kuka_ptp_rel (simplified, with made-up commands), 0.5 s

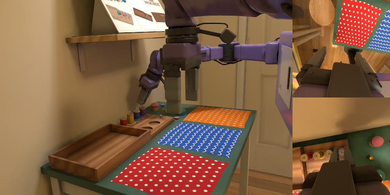R joints 89 46 89 91 -91 -86 84, 652 -234 92, 49 -8 -87, -16 -99 0, 20. L joints 157 66 49 128 -20 -115 82, 360 250 232, 0 0 -100, -17 -99 0, 94. Torso joints 648. Base. Camera 252 758 373, 34 -91 -24, -94 -34 -5

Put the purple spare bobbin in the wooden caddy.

R: PTP_REL {A1 -0.83, A2 0.12, A3 -0.75, A4 0.18, A5 -1.76, A6 1.86, A7 0.13}
R: GRIP(17.5)
